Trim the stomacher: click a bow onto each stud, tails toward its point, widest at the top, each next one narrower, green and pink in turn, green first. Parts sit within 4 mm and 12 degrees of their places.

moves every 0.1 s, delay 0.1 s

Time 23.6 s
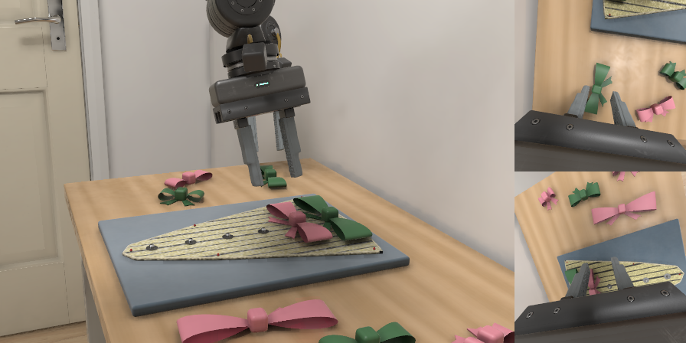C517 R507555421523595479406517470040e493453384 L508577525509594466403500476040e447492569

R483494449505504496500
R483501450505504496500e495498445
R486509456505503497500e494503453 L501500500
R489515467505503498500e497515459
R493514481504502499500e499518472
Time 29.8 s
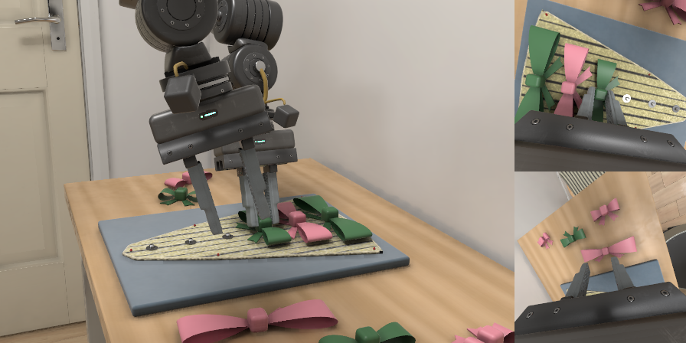C517 R499558393529595489406527480040e491456354 L505581450513594468408500462021e468502524

hold
hold
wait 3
L500499500501500500519
hold
hold
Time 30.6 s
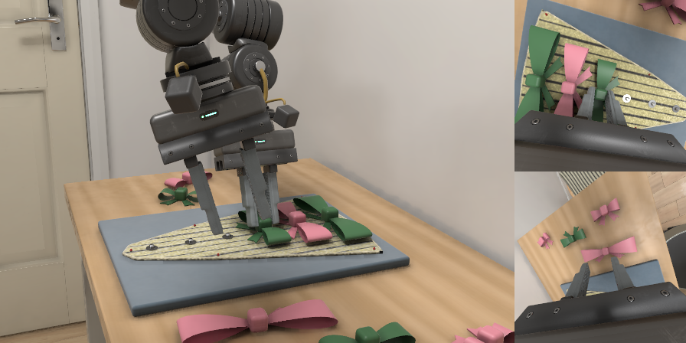C517 R499558393529595489406527480040e491456354 L505581450513594468408500462021e468502524

L500500500
hold
hold
R499498499500501499500 L499492500
R499495497 L499478500
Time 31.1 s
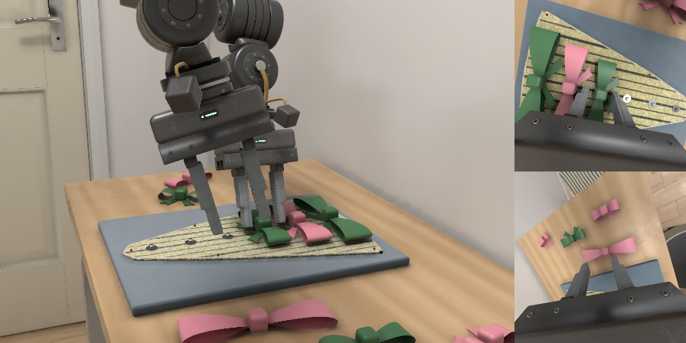C517 R499558393529595489406527480040e491456354 L505581450513594469408500462040e468502524

R499492494501501499500 L497470508502503497500
R498490492501501500500 L491473521505507494500
R498490490501502500500 L486480533508511492500
R498490490501502499500 L483486540511513491500
R498491489 L482490542512514492500
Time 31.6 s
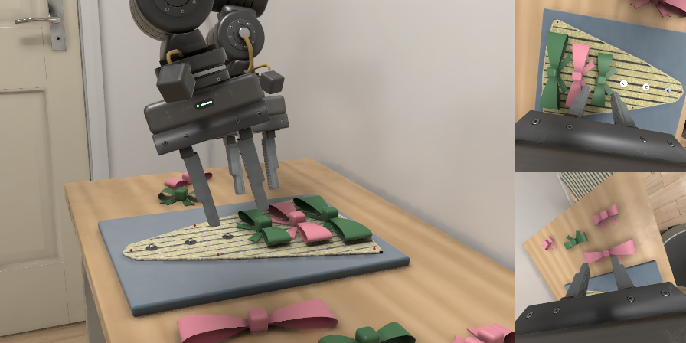C517 R498554390530595489406528483040e489453350 L501570457517595474405509470040e468493531

R498492488501501499500 L481493541513515494500e495479521
R498493487501502500500 L480496542513516496500e495471520
R498494486501502500500 L480497543513516498500e495471517
R498495486501501500500 L480499543513516500500e494470514
R497498486501501499500 L479502543512516501500e493477514
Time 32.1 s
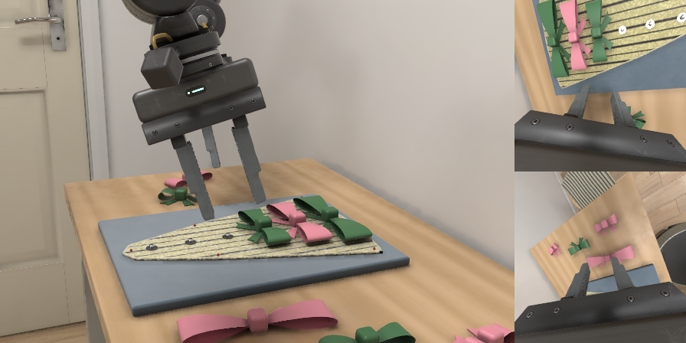C517 R497550383531595490405529486040e485451341 L491566479523597489403523500040e465481543

R498499486501501499500 L479503543511516503500e491483517
R498501486501502499500 L479504542511517504500e490494520
R498503486501502500500 L479506543510517505500e488498523
R498505487501502500500 L479510541508517506500e487501523
R498507488 L479514540506518507500
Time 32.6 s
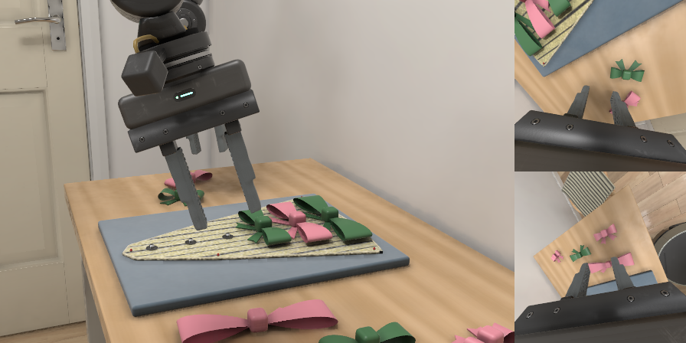C517 R496550376531595491405530489040e480453332 L480568500517598503407515532040e460474552

R498509489501501499500 L480517538505519507500
R498511491501501499500 L482518532503518507500
R499512492501502500500 L486518524502516506500
R499512494501502500500 L492514514501511505500
R500510496 L497508506
